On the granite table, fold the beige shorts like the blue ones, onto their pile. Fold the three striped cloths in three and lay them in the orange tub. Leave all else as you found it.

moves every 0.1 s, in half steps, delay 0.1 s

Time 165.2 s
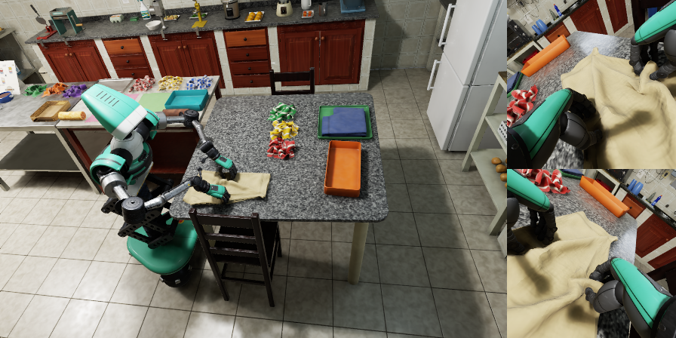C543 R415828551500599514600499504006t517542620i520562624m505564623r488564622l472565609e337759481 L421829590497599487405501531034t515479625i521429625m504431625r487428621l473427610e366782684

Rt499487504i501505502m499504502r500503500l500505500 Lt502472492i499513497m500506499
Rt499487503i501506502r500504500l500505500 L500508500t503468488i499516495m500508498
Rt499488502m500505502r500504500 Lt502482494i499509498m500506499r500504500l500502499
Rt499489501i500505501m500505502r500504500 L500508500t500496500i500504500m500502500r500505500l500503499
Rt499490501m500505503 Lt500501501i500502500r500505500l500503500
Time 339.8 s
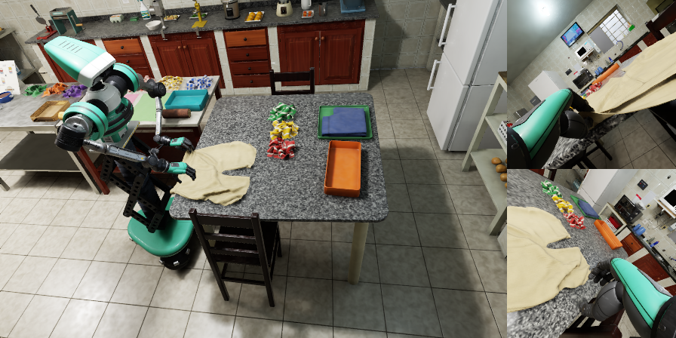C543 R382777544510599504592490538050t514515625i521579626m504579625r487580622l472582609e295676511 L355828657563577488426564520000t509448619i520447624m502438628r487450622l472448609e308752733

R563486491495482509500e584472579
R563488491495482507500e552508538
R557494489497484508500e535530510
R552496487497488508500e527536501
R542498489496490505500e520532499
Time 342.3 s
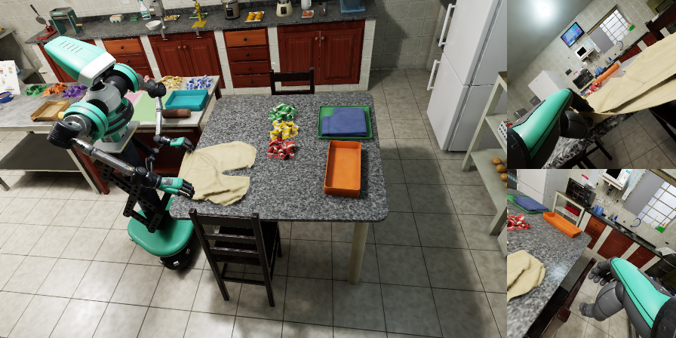C543 R389760501523595519597479488050t514515625i521579626m504579625r487580622l472582609e290672511 L355828657563577488426564520000t509448619i520447624m502438628r487450622l472448609e309752733

R448528467548554490500
R458542487548548490500
R475544498539540491500
R492544497526532492500
R509544499513524498500e472590490
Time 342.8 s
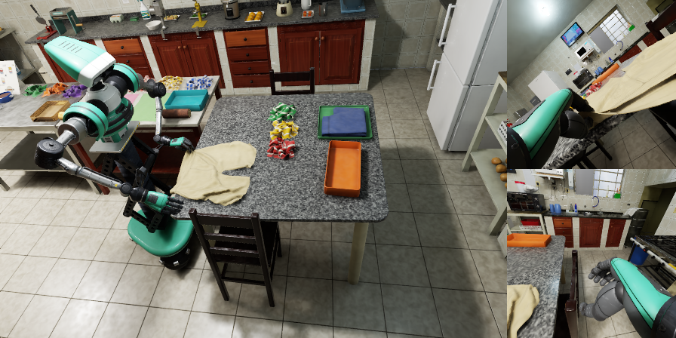C543 R379768495545580540580485442050t514515625i521579626m504579625r487580622l472582609e269688502 L355828657563577488426564520000t509448619i520447624m502438628r487450622l472448609e309752733

R522546510504516501500e489592494
R534552525495506507500e509594499
R549550535486496510500
R561550549480484514500
R567544562475474517500
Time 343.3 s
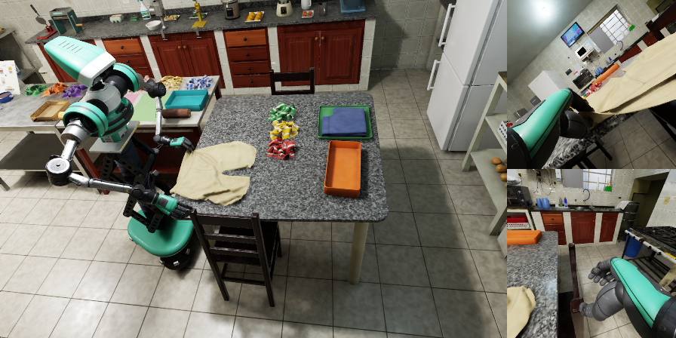C543 R388781500544583535576486436050t514515625i521579626m504579625r487580622l472582609e268712501 L355828657563577488426564520000t509448619i520447624m502438628r487450622l472448609e308752733

R574532577471466515500e572570524
R577518593471460515500e579554528
R576502603472456513500e587540531
R568492607473454511500
R563480603473454510500
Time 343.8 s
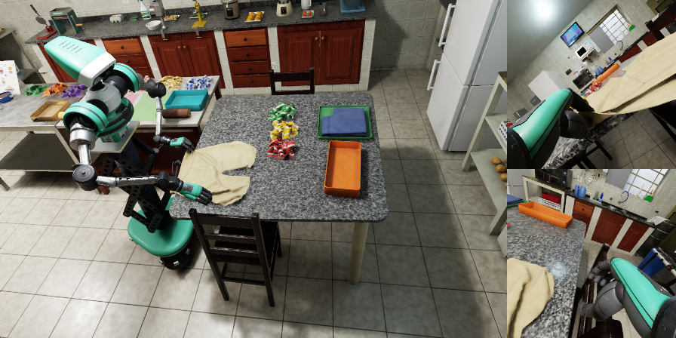C543 R406787522522595524594486468050t514515625i521579626m504579625r487580622l472582609e287729508 L355828657563577488426564520000t509448619i520447624m502438628r487450622l472448609e308752733

R554474598474456508500
R546470591475458506500
R537468581478462503500
R529468568482468502500e550488526
R521474554484474503500e539486520
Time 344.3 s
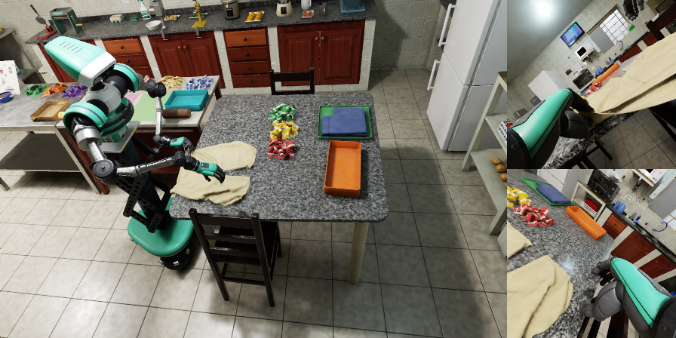C543 R418780545510599508599489507050t514515625i521579626m504579625r487580622l472582609e306732517 L355828657563577488426564520000t509448619i520447624m502438628r487450622l472448609e308752733

R516480540489480502500e530488517
R510488525494486500500
R505492510
hold
hold
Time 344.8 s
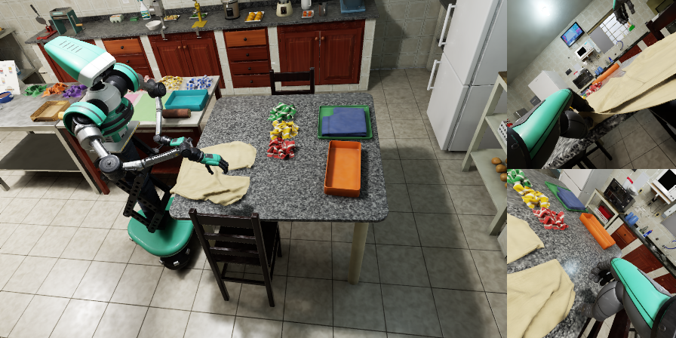C543 R421777552509600502597491521050t514515625i521579626m504579625r487580622l472582609e313730521 L355828657563577488426564520000t509448619i520447624m502438628r487450622l472448609e308752733

hold
hold
R500504500e499510502 L500498500
R500510500e501522504
R498518499e500534506 Le500508511
R500524500e500542506 Le502512513
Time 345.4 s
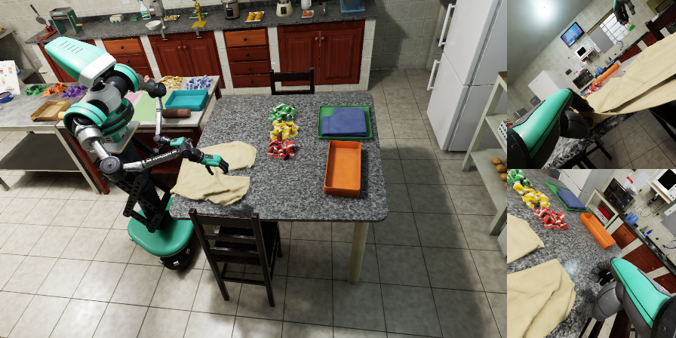C543 R421778552509600502597491521050t514515625i521579626m504579625r487580622l472582609e312732522 L355828657563577488426564520000t509448619i520447624m502438628r487450622l472448609e309752733

R500528500e501548504 L499498502e503514516
R499534502499500502500e501552504 Le504518518
R500536500e501554503 L500496500e504520518
R500540500e501558503 Le504522518
R500542500e500558500 Le502522518
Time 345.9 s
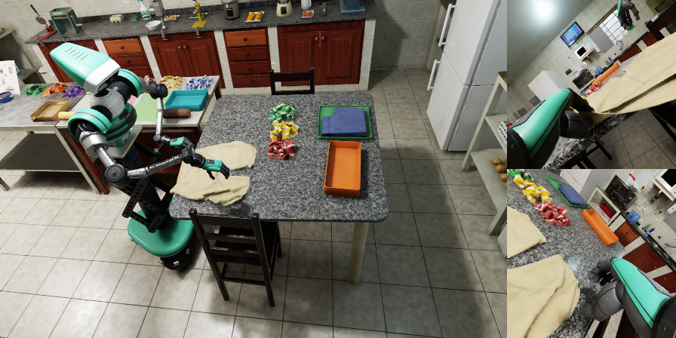C543 R421788552508600502597492521050t514515625i521579626m504579625r487580622l472582609e312744523 L355828657563577488426564520000t509448619i520447624m502438628r487450622l472448609e309756737

R500542500e500558500 Le502522518
R500542500e500558500 Le503522516
R499538502e502558501 L499500502e505522517
R499536502e502554501 Le504522514
R500532500e502550501 Le504520512
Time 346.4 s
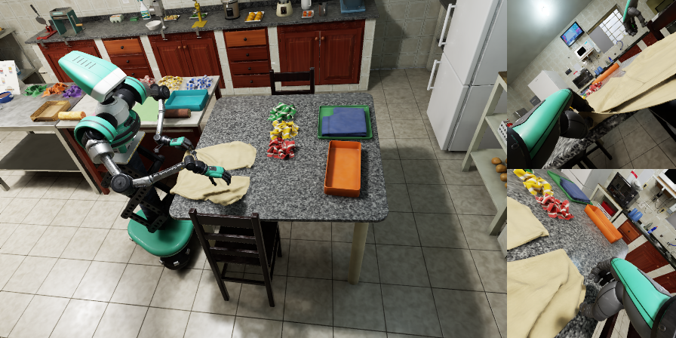C543 R421798552508600502597492521050t514515625i521579626m504579625r487580622l472582609e313759523 L355828657563577488426564520000t509448619i520447624m502438628r487450622l472448609e310762741

R500526500e502542501 Le503516510
R500520500e501534503 L498500499e502514507
R500514500e499526502 Le501510504
Re499520504 L500502500
L500502500
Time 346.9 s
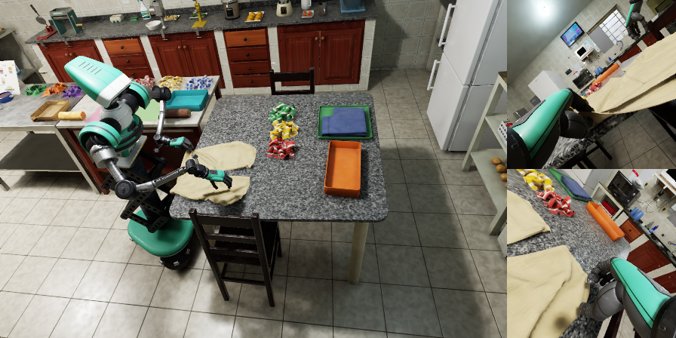C543 R421804552508600502597492521050t514515625i521579626m504579625r487580622l472582609e313769524 L355827657563577488426564520000t509448619i520447624m502438628r487450622l472448609e311767744

hold
hold
hold
R503512503t501502500i500498500m500498500r500498500l500499500
R507522505t501506500i500497500m500499500r500494500l500494500
R510536508501500498500t502519497i500491499m500495499
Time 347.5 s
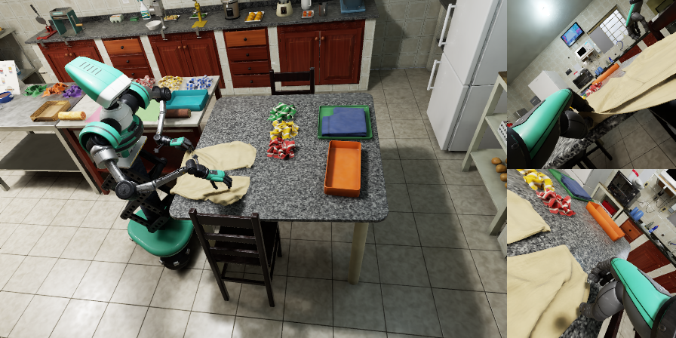C543 R421805552508600502597492521049t515515625i521579626m504579625r487579622l472582609e313771524 L355828657563577488426564520000t509448619i520447624m502438628r487450622l472448609e311767744

R514546509t500504500i500496500m500496500l500497500
R513554507t499503500i500495500m500491500r500494500l500496500
R509552505t499499501i500494500m500489500l500493500
R505554504i500495500m500490500r500494500l500490500
R501552503t500503500i500495500m500495500r500494500l500495500
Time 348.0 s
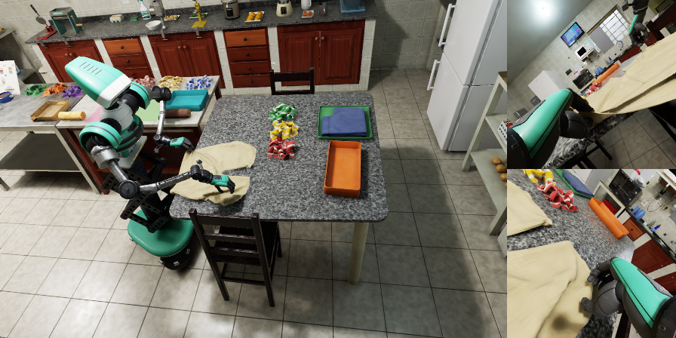C543 R424816554509600502597491521031t515524624i521571625m504570625r487570622l472573609e314774528 L355828657563577488426564520000t509448619i520447624m502438628r487450622l472448609e311767744

R500544500t500504500i500495500m500496500r500494500l500495500
R500530500t500504500i500495500m500498500
R500516500t500504500
Rt501509498i500495499m500497499r500495500l501495500
Rt502521493i500489497m500494498r500494500l501494500
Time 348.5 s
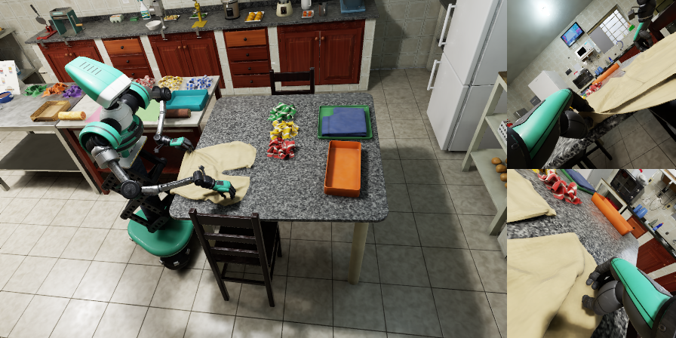C543 R424826554509600502597491521019t515529624i521563625m504563625r487563622l472565609e314777531 L355828657563577488426564520000t509448619i520447624m502438628r487450622l472448609e311767744

Rt503526490i499486495m500492497r500494500l500494500
Rt501513495i499493498m500495499
R500502500t498486505i500507502m500505502r500505500l500505500
hold
R500498500t499487504 L500498500
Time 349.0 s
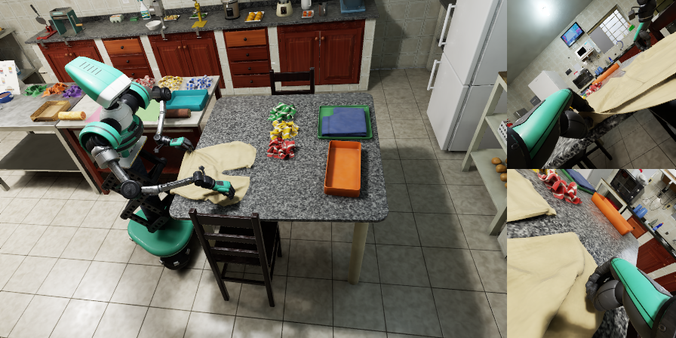C543 R424826554509600502597491521000t516545620i520556624m504557624r487558622l472560610e314777531 L355828657563577488426564520000t509448619i520447624m502438628r487450622l472448609e311767744

hold
hold
hold
hold
R500482500
R498462499t500498500i500502500m500502500r500502500l500502500
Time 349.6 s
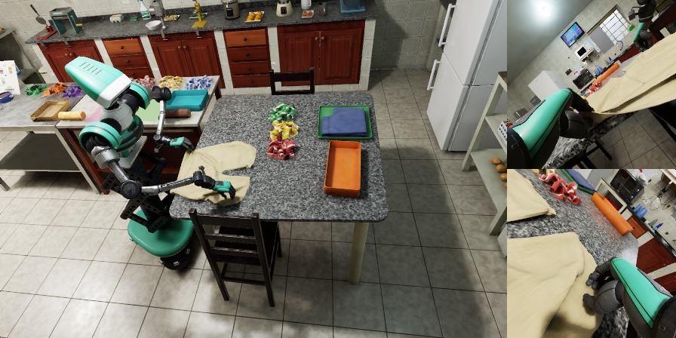C543 R424826554509600502597491521015t515532624i521562625m504562625r487563622l473565610e314777531 L355828657563577488426564520000t509448619i520447624m502438628r487450622l472448609e311767744

R496438494499492502500
R493426485498484506500t500497500i500503500m500503500r500502500l500502500
R487420470497480508500t500496500i500503500m500503500r500503500l500503500
R478426460497476508500i500503500
R472428458497474508500t500496500i500504500m500504500r500504500l500504500
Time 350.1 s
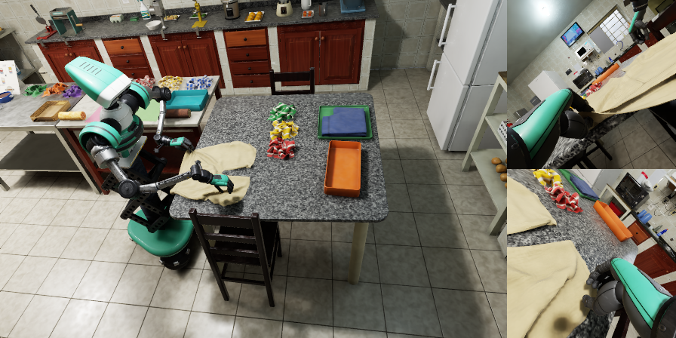C543 R423811551506600501595494529021t515529624i521565625m504565625r487565622l472567610e315771526 L355827657563577488426564520000t509448619i520447624m502438628r487450622l472448609e311767744

R470426466499474508500m500503500
R471422481500476506500t500495500i500505500m500505500r500505500l500505500
R472420496499478504500t500497500i500502500m500502500r500503500l500503500
R472416507499478502500t501494500i500506500m500506500r500506500l500506500
R472420513499480502500t501497500i500502500m500502500r500502500l500502500
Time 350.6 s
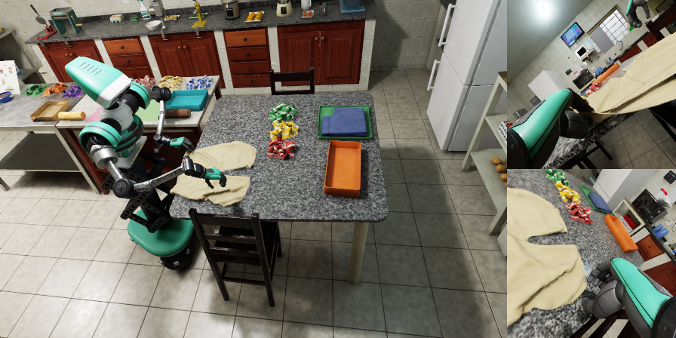C543 R415791544501600500587499549033t514523624i521571625m504571625r487571622l472573610e315763520 L355828657563577488426564520000t509448619i520447624m502438628r487450622l472448609e311767744

R476434515499484502500t500495500i500505500m500505500r500504500l500505500
R483454513500488500500
R490478509
R499492504
hold
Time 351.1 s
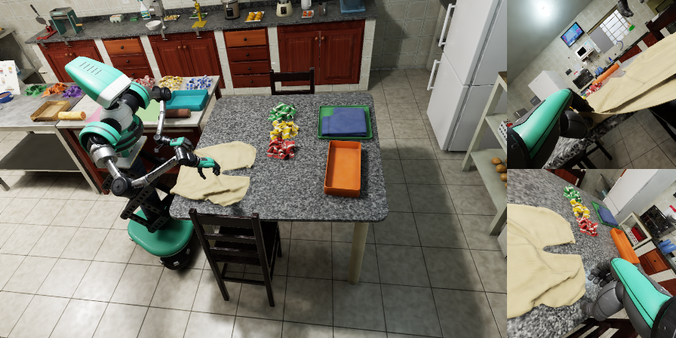C543 R410777547501600500580500560044t515518624i521576625m504576625r487576622l472579610e315759518 L355828657563577488426564520000t509448619i520447624m502438628r487450622l472448609e311767744

R500500500
R500502500
R507514505502504501500
R514530507502508501500
R523552512501512498500
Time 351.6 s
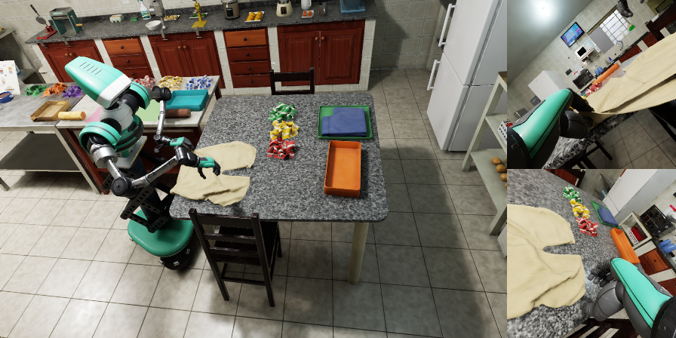C543 R410778547500600500581500559044t515517624i521576625m504576625r487576622l472579610e316759519 L355827657563577488426564520000t509448619i520447624m502438628r487450622l472448609e311767744

R528568516501516496500
R528576516501520496500
R527576514501520496500
R523578512501520496500e497524514
R521580512503520497500
